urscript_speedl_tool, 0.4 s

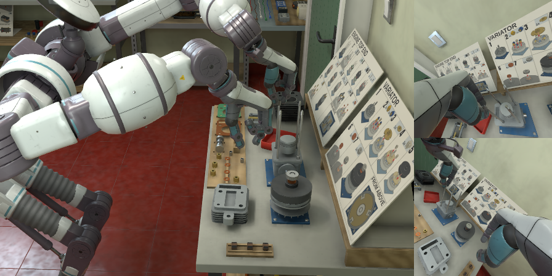R 91 610 1065, 0 100 0, 96 0 29, 8, tips 21 38 153, 23 79 154, 9 54 93. L 206 656 1392, 0 100 0, -93 0 -37, 0, tips 22 -46 153, 24 -73 155, 9 -56 78. Base. Camera 896, -1 49 87, 100 1 0

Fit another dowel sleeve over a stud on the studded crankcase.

speedl(in_tool([0.000, 0.000, 0.000, 0.00, 0.00, 0.00]), a=5) # right
rq_move(238) # right
set_thumb([0.000, 0.000, 0.000]) # right
set_index([0.000, 0.000, 0.000]) # right
set_middle([0.000, 0.000, 0.000]) # right
speedl(in_tool([-0.004, -0.002, 0.044, 0.01, 0.57, -0.02]), a=5) # left
rq_move(255) # left
set_thumb([0.000, 0.000, 0.000]) # left
set_index([0.000, 0.000, 0.000]) # left
set_middle([0.000, 0.000, 0.000]) # left
set_base([0.000, 0.000, 0.000])
